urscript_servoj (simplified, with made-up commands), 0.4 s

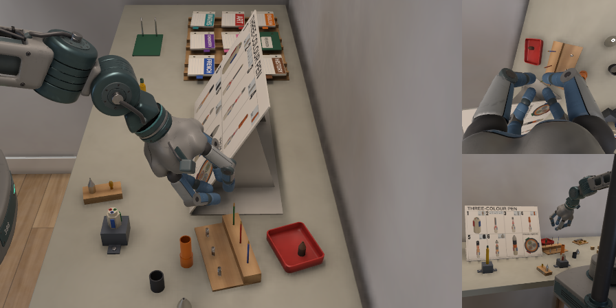R joints 95 -108 16 106 8 24 -142, 553 -96 170, 57 0 -82, -71 51 -49, 25, tips 0 -22 157, 22 0 158, 0 23 158, -22 0 157. Torso joints 549. Camera 433 -806 798, 16 77 -61, 98 -20 1
servoj([1.6578, -1.8779, 0.2709, 1.8496, 0.1389, 0.4269, -2.4842])
rq_move(215)
set_thumb([0.000, -0.022, 0.157])
set_index([0.022, 0.000, 0.158])
set_middle([0.000, 0.023, 0.158])
set_ring([-0.022, 0.000, 0.157])
set_torso([0.549])

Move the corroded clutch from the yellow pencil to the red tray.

servoj([1.5864, -1.9770, 0.2061, 1.9186, 0.0789, 0.3999, -2.3960])
rq_move(214)
set_thumb([0.000, -0.021, 0.157])
set_index([0.022, 0.000, 0.157])
